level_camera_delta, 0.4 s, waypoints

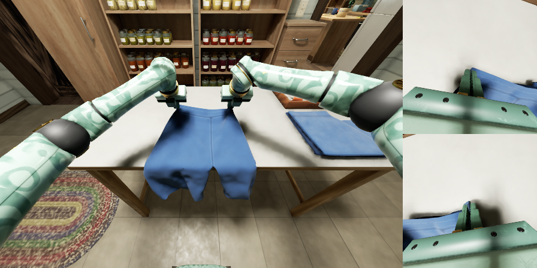R 132 341 511, 0 87 50, 100 0 0, 6. L -111 341 509, 1 87 50, 100 -2 0, 3. Base. Head 0 46. Camera 433, 0 72 70, 100 0 0

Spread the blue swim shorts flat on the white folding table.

R500500501500500500499 L500500501500500500497 B533500500
